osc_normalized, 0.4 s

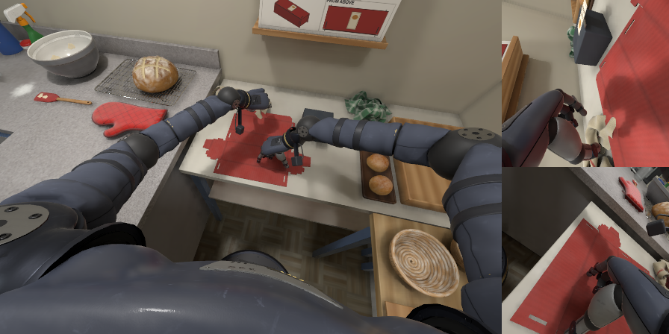R 503 28 19, 1 -8 -100, 1 100 -8, 68, tips 15 -12 123, 14 97 126, 6 43 75, -10 40 66, -22 39 60. L 728 127 73, 62 16 -77, -35 93 -9, 33, tips 15 -14 125, 15 -80 125, 6 -43 74, -10 -40 66, -22 -39 59. Base. Camera 115 16 634, 49 12 -86, 23 -97 0

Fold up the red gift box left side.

[-0.160, -0.022, 0.001, 0.000, 0.000, 0.000, -0.37, 0.000, 0.000, 0.000, 0.012, 0.009, -0.001, 0.000, 0.000, 0.000, 0.000, 0.000, 0.000, 0.000, 0.000, 0.000, -0.250, -0.001, -0.087, -0.017, 0.280, -0.303, 0.31, 0.000, 0.000, 0.000, 0.000, 0.000, 0.000, 0.000, 0.000, 0.000, 0.000, 0.000, 0.000, 0.000, 0.000, 0.000, 0.000, 0.000, 0.000]
